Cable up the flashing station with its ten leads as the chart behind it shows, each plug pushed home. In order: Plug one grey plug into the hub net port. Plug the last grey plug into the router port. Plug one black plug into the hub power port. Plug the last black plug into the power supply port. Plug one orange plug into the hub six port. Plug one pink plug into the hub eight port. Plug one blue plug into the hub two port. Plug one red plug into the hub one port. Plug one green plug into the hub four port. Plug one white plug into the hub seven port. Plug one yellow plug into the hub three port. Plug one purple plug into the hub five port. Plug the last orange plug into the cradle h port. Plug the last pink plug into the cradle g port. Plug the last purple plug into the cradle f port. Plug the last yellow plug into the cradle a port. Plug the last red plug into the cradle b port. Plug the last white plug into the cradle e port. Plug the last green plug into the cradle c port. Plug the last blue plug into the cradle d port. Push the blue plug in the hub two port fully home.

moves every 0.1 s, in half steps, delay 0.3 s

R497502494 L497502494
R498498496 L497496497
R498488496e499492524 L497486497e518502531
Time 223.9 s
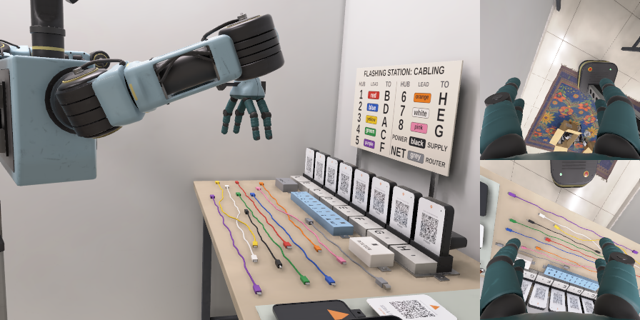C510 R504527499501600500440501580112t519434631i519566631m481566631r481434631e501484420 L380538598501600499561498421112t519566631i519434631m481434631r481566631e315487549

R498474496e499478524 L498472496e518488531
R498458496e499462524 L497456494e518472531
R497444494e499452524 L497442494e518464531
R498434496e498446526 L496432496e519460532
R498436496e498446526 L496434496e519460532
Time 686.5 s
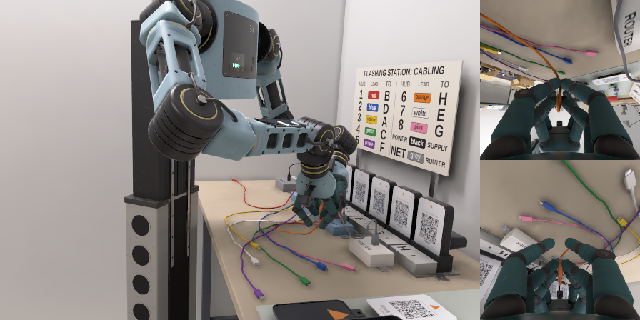C510 R547573476517590539409500541014t519485631i519515631m481510629r481490629e480514406 L553572488471569434591499459000t518508631i519494632m481480631r481510631e531530591

Lt500481489i500530481m500525490r500475487
Lt500472481i500542466m500538478r500463474
Lt500470479i500543462m500535477r500464472
hold
Lt501472480
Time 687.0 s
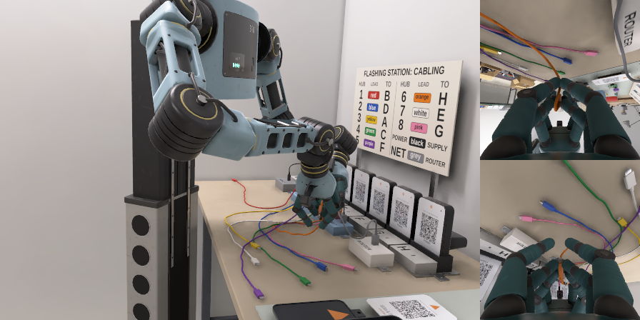C510 R547573477517590539409500541014t519485631i519515631m481510629r481491629e480514406 L553572488471569434591499459000t518506632i519495633m481486629r481506630e531530591

Rm500495498r500505498
Rm500499500r500499500
Rt500498500i500502500m500502500r500498500 Li500543462
Rt500495500i500505500m500504500r500496500 Lt500473481
Rt500489500i500511500m500512500r500488501
Rt500490500i500511500m500516501r500486502
Rm500513501r500487502
Rt500497500m500507501
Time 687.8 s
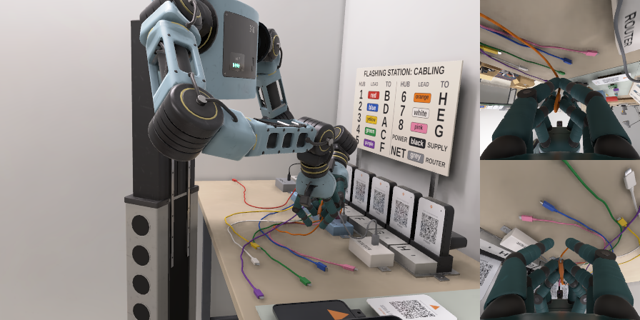C510 R547573477517590539409500541017t519483631i519516631m481513630r481489629e480514406 L553572488471569434591499459000t519504631i519495633m481488629r481505629e531530591

hold
Rr500498500
R497496497
R494492492r500499500
R491484483
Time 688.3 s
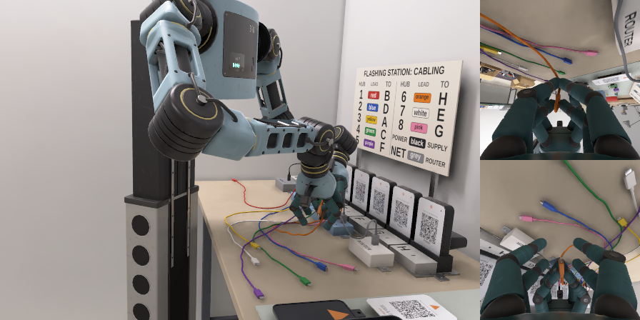C510 R547573477517590539409500541038t519473631i519527631m481527631r481474631e480514406 L553572488471569434591499459000t518504631i519495633m481488629r481505629e531530591

R486476474
R480472462497500500500 L497498500500496500500
R474470448494500503500 L497496500503490503500
R467470430489500506500 L496494502506482505500
R458472414482500508500 L494490503510470510500e475504504
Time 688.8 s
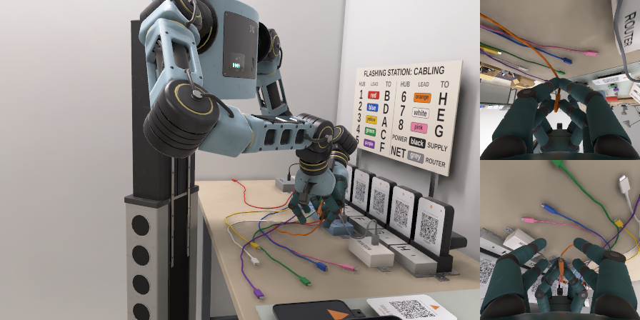C510 R546570474517590539409500541038t519473631i519527631m481528631r481473631e478513404 L553572488471569434591499459000t518504631i519495633m481488629r481505629e531530591

R450474398478500509500 L492488503510462512500e466506504
R445476391473498511500 L490484505512458514500e461506504
R448478397476498511500 L490484505513456515500
R458482417480498509500 L492484503515456514500
R471486443486500506500 L492486503515454514500
